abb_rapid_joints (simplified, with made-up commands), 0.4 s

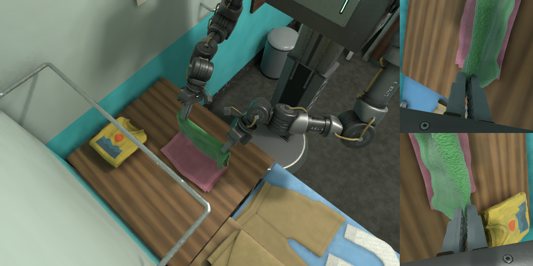R joints 7 14 -19 104 -21 -72 -48, 535 -196 944, 56 6 -83, 83 3 56, 5. L joints 25 12 -56 96 -14 -73 -18, 528 23 943, 56 -15 -82, -83 -2 -56, 5. Torso joints 945. Base. Camera 881 259 1882, -32 -33 -89, -70 71 -2
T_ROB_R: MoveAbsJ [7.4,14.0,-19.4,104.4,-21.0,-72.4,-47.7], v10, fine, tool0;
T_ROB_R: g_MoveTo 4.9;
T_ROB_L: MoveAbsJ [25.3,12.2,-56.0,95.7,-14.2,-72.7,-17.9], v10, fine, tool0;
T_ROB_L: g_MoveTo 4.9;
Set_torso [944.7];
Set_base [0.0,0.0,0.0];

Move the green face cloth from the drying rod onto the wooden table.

T_ROB_R: MoveAbsJ [6.3,18.1,-25.7,104.1,-14.0,-68.5,-47.3], v80, fine, tool0;
T_ROB_R: g_MoveTo 0.0;
T_ROB_L: MoveAbsJ [27.1,14.5,-64.7,95.1,-7.0,-70.4,-16.4], v100, fine, tool0;
T_ROB_L: g_MoveTo 0.0;
